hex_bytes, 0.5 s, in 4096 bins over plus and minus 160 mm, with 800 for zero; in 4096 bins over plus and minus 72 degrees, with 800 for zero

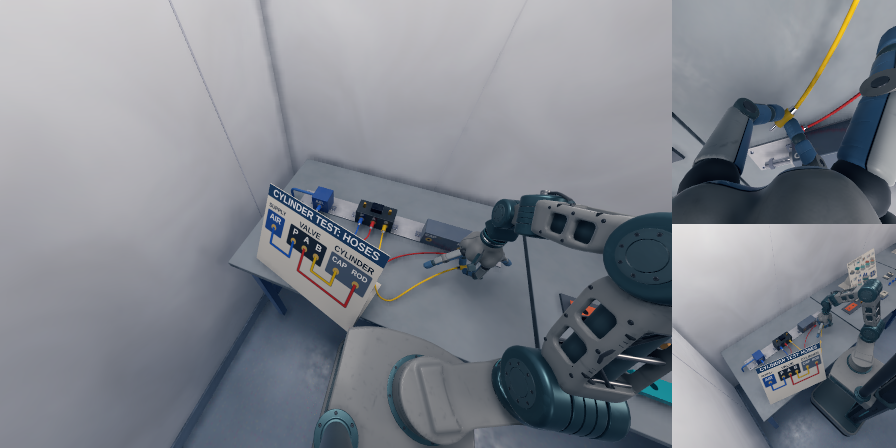R 414 659 322, 2 100 0, -2 0 100, 7, tips 0 -13 156, 126 0 136, 0 13 157, -127 0 135. Base. Camera 1544, 0 80 60, 100 0 0

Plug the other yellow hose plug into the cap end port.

A57AC47CA7DA7C43CDFFF800800800800800800800800800800800800800800800
